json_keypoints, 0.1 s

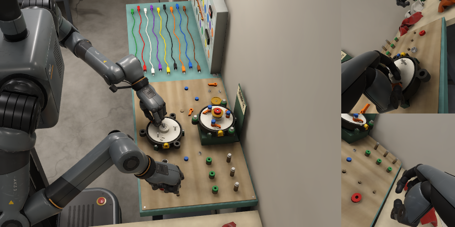R 429 -280 116, 0 0 -100, 100 1 0, 4, tips 18 32 108, 25 61 109, 6 44 75, -13 40 66. L 414 43 46, 11 -14 -98, -62 76 -18, 1, tips 17 -34 107, 25 -60 109, 6 -43 74, -13 -41 67. Base. Camera 368 -922 1148, 7 67 -74, 99 -10 1
{"right": {"points": [428.6, -280.0, 236.4, 417.1, -280.1, 116.4, 440.6, -279.8, 116.4], "thumb": [17.6, 32.2, 107.8], "index": [25.2, 60.9, 109.0], "middle": [5.6, 43.6, 74.5], "ring": [-13.1, 40.2, 66.3]}, "left": {"points": [400.0, 60.3, 163.8, 407.1, 51.4, 43.8, 420.4, 35.0, 47.7], "thumb": [16.7, -33.5, 107.3], "index": [25.1, -59.6, 108.8], "middle": [5.6, -43.4, 74.3], "ring": [-13.1, -40.5, 66.5]}, "base": [0.0, 0.0, 0.000]}

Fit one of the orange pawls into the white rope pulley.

{"right": {"points": [429.1, -280.0, 236.1, 417.5, -280.1, 116.1, 441.2, -279.8, 116.1], "thumb": [17.8, 31.7, 107.9], "index": [24.9, 60.2, 109.2], "middle": [5.6, 43.6, 74.7], "ring": [-13.2, 40.1, 66.4]}, "left": {"points": [408.5, 57.5, 162.3, 412.1, 51.8, 42.0, 424.6, 34.2, 45.2], "thumb": [16.3, -33.4, 107.3], "index": [25.1, -59.4, 108.7], "middle": [5.6, -43.4, 74.5], "ring": [-13.3, -40.5, 66.2]}}
